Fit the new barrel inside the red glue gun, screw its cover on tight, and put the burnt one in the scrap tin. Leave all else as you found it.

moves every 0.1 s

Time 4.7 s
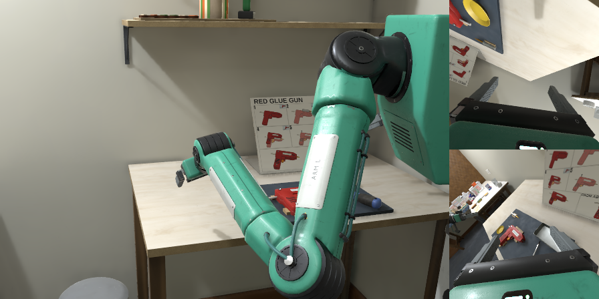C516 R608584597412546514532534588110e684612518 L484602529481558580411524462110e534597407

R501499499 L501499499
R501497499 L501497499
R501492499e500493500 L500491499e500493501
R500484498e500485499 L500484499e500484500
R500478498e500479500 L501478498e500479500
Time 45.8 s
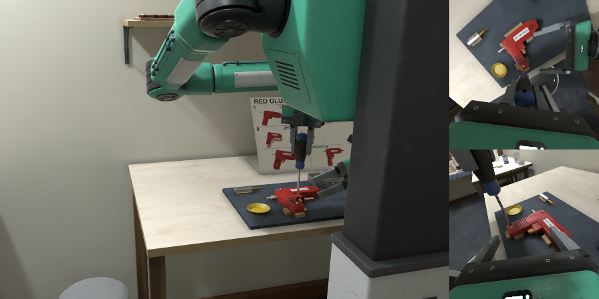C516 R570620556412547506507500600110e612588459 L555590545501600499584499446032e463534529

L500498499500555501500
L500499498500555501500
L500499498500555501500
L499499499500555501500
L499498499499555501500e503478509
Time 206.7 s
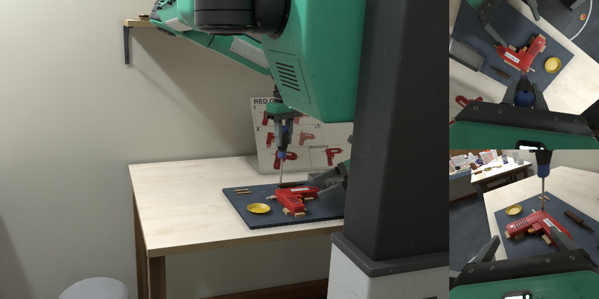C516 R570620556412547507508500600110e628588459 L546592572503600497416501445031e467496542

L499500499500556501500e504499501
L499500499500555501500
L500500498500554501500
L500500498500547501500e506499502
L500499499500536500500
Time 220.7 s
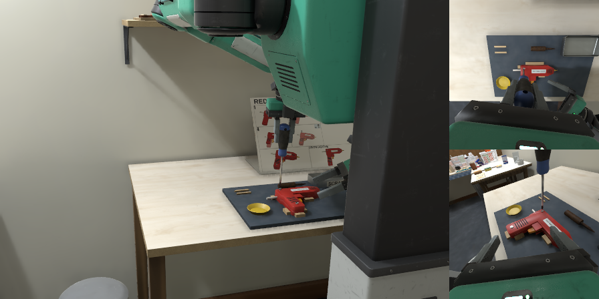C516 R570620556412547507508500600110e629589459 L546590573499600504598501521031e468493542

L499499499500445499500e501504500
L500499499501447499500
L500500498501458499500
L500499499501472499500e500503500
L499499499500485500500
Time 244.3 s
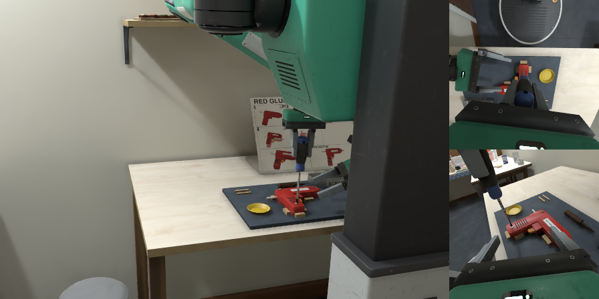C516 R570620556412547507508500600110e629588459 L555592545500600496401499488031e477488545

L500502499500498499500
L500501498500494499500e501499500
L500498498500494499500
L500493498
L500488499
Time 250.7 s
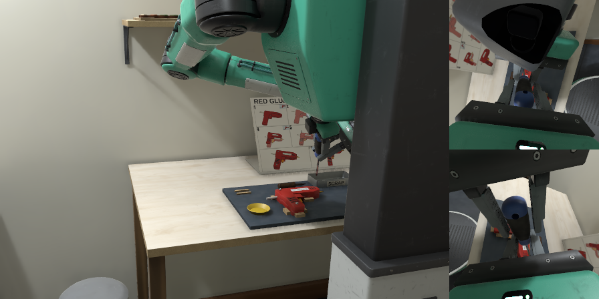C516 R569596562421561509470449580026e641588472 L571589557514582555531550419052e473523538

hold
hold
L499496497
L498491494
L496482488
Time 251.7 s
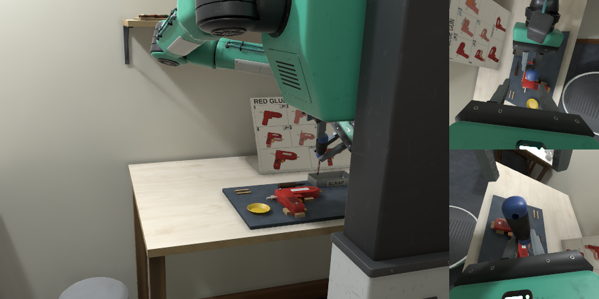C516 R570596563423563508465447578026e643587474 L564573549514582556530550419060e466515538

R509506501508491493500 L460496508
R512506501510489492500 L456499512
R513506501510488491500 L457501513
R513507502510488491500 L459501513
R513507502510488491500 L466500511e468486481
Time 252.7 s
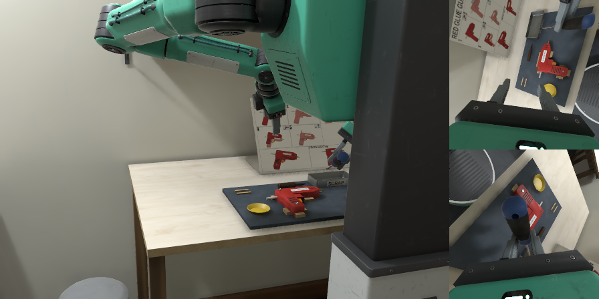C516 R585605567444583506422445529026e662581485 L535572557514582556531550419060e436506523

R514507503510488491500
R514506502510488491500
R514506502510489491500
R514506503511489492500
R513507503511488492500
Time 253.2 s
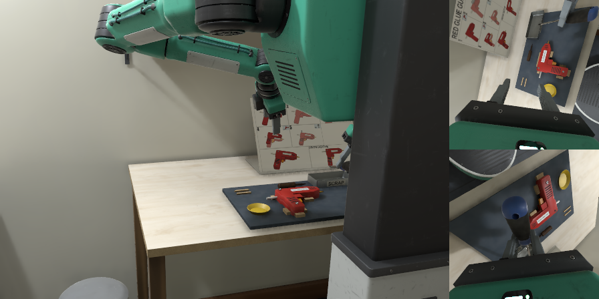C516 R593609569456589512411455500026e671576488 L535572557514582556531550419060e436506523

R513506503510488491500
R514506503510488491500
R514506504511488491500
R513506503511488491500
R513505503510488491500
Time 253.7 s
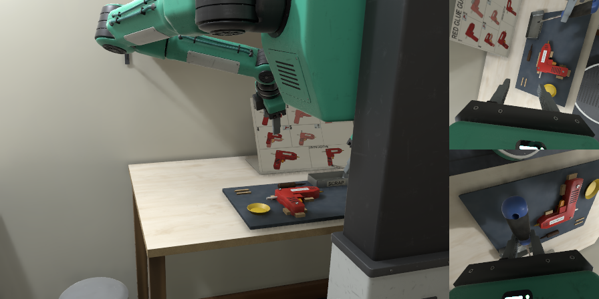C516 R600613571467592521408473471026e679571490 L535572557514582556531550419060e437506523

R513506503510489491500
R513507504510489491500
R511510503510489492500
R509514502509490493500
R506517501507492494500
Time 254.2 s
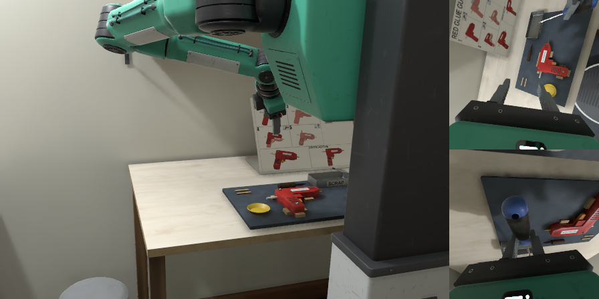C516 R606620574475591532414494450026e685566490 L535572557514582556531550419060e437506523

R503519500505494495500
R501517500504496497500
R500512499503498498500
R500506499
hold
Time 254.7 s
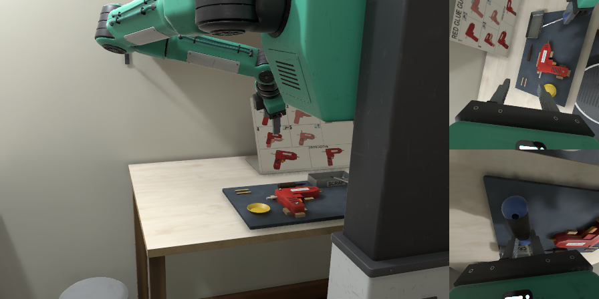C516 R607627574477591535416500446026e684567489 L535572557514582556531550419060e437506523

hold
hold
R499499499500499500500
hold
hold
R500502498
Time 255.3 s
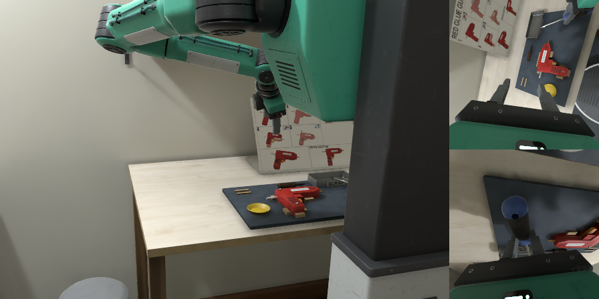C516 R607627574477591535417500445026e684567489 L535572557514582556531550419060e437506523

R501506497499501499500
R501511497
R500514497499500499500
R500514498
R500512499
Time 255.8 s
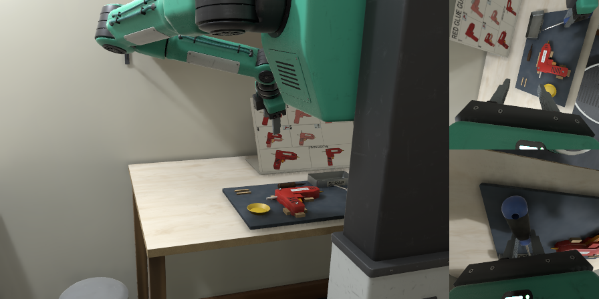C516 R607634573478592534416500445026e682568488 L535572557514582556531550419060e437506523

R500507499
R500503499
hold
hold
R500503499499500500530
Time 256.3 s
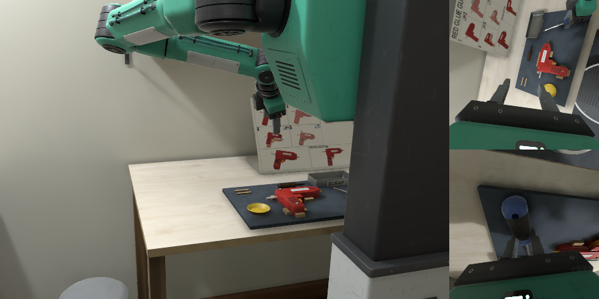C516 R607635574478591534416500445026e682569488 L535572557514582556531550419060e437506523

hold
hold
R503503501
R503502501
R503497501
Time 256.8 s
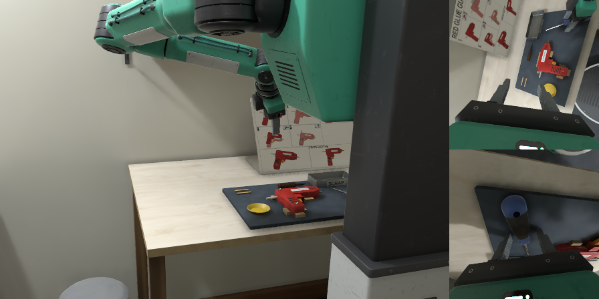C516 R606635573478592533416500445055e682569488 L534572557514582556531550419060e436506523

R503490501500501500500
R499480501500502501500
R496475501498504501497
R492480503496508501500
R488487506494511502497
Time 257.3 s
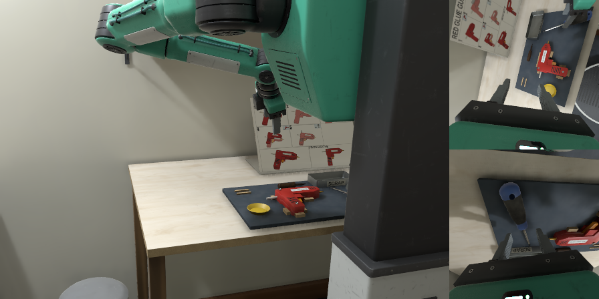C516 R605626575480593531412496454051e681569490 L535572557514582556531550419060e437506523

R485493507493514503500
R484496508492516504500
R484497508492516503500
R484497508492516503497
R484497508492516504500
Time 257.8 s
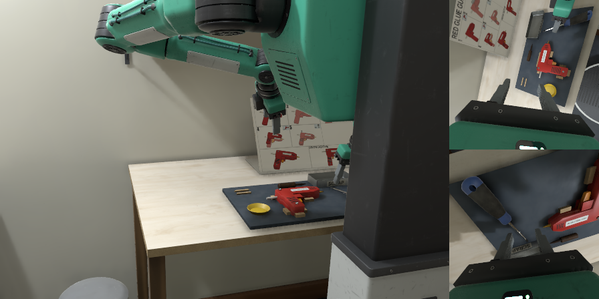C516 R596624579482596523403485483048e667578495 L535572557514582556531550419060e437506523

R484497508491516504500
R484497508491516503500
R483497508492516503497
R483497507492516503500
R484497507492516503500
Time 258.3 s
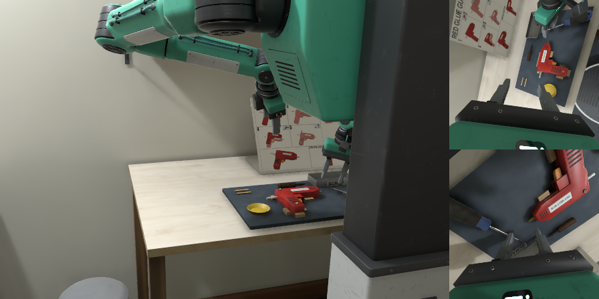C516 R587623584481597512403479516045e651583500 L535572557514582556531550419060e437506523

R484497508492516503500
R483497508492516504500
R483496508492516504500
R484496508492516503496
R484497508492516503500
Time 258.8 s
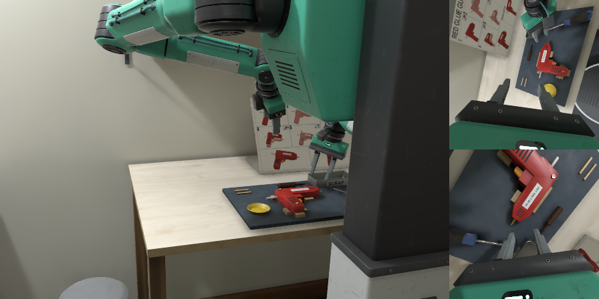C516 R578622588478597503415479548041e636586506 L534572557514582556531550419060e437506523

R484497508492516503500
R483496508492516504500
R483496508492516504497
R483497508492516503500
R483496508492516503500
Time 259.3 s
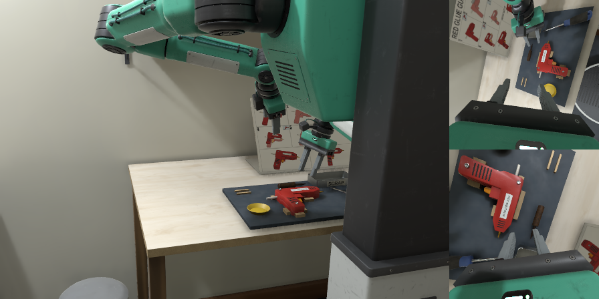C516 R569621593471596495435484574038e621586510 L534572557514582556531550419060e437506523

R484496508492516504500
R484496509492517504500
R484498508492516503500
R485500507492516503497
R489506505493515503497
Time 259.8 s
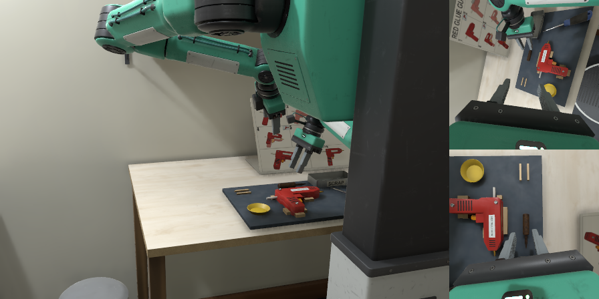C516 R560620597463592490461494592035e609584514 L534572557514582556531550419060e437506523

R493510503494513503500
R496511501495510502500
R500509500496507501500
R501505499499504501500
hold
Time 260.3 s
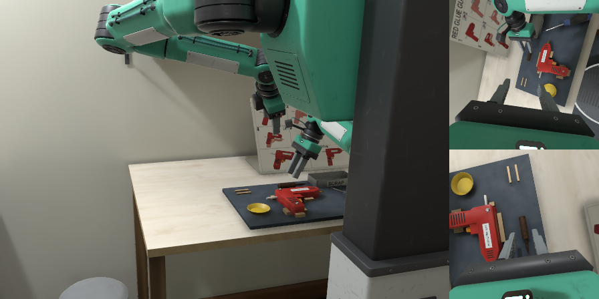C516 R559625598459591489475500597035e605583514 L534572557514582556531550419060e437506523

hold
hold
R500499499
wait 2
R499502499
R497506498500499500500
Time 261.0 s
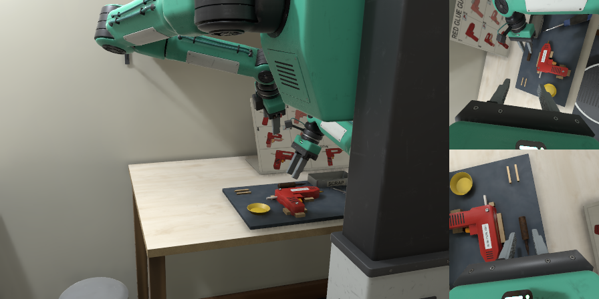C516 R558626598459591490475500597035e605583513 L534572557514582556531550419060e437506523

R495511497
R493514497
R493515497499499500500
R495512498
R497508498
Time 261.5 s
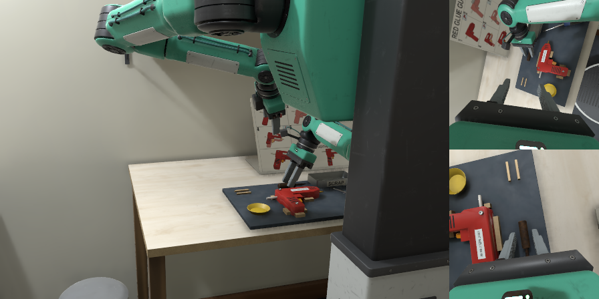C516 R555634597459591488473501596035e603583514 L534572557514582556531550419060e437506523

R498504498
hold
hold
R501499500501500500465
hold
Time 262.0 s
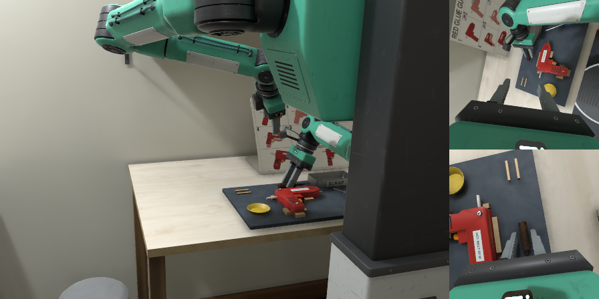C516 R554634597459591488473500596019e603583513 L534572557514582556531550419060e437506523

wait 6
R501499499
hold
hold
R503494500
R505488500
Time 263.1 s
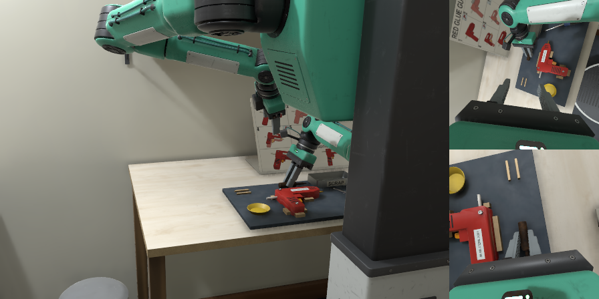C516 R555634597459591488473500596018e603583513 L534572557514582556531550419060e437506523

R509481502
R515477503
R524479507500501500500
R533486510
R542493512499501500500
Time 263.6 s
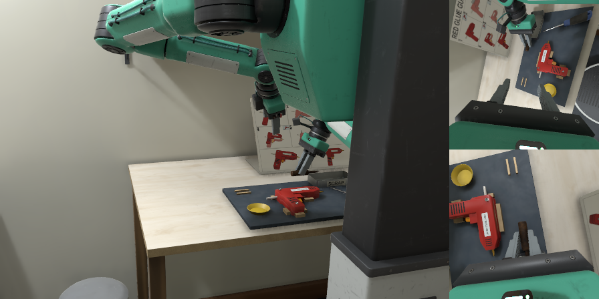C516 R568624601459591489474500597018e608583515 L534572557514582556531550419060e437506523

R547498513
R546499513500502500500
R543499512
R532499509501501500500
R521499505
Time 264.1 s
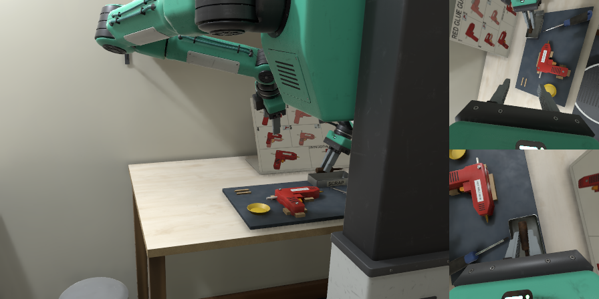C516 R589624608459591490476500597018e619582520 L535572557514582556531550419060e437506523

R510499502
hold
R500499499
hold
hold
R499502499500499500500
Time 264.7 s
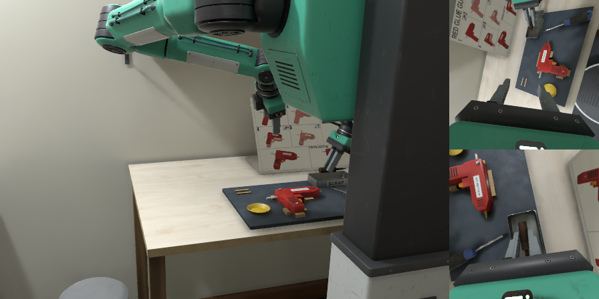C516 R590624609459591490476500597018e620582521 L535572557514582556531550419060e437506523

R498506499500498500500
R498512500500498500500
R498516500500498500500
R499516499
R500513499
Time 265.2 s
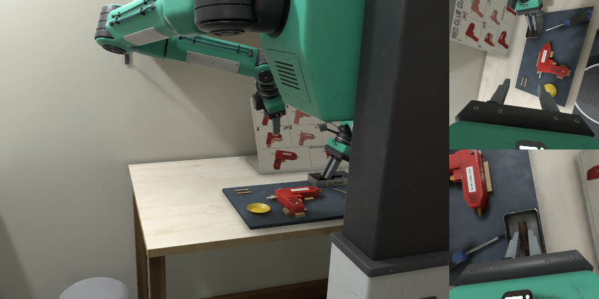C516 R590632609459591488473500596018e620581522 L534572557514582556531550419060e437506523

R500508499
R500504499
hold
hold
hold
R500501499500500500513
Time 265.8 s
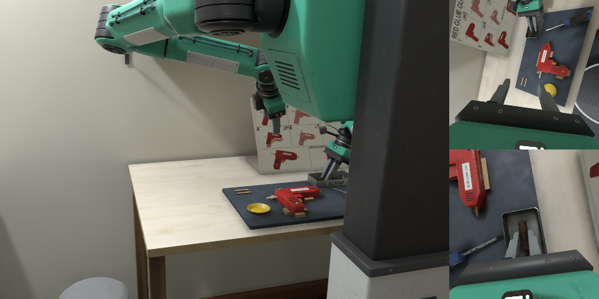C516 R590633609459591489473500596018e620581522 L534572557514582556531550419060e437506523

hold
hold
hold
R500495499
R500490499
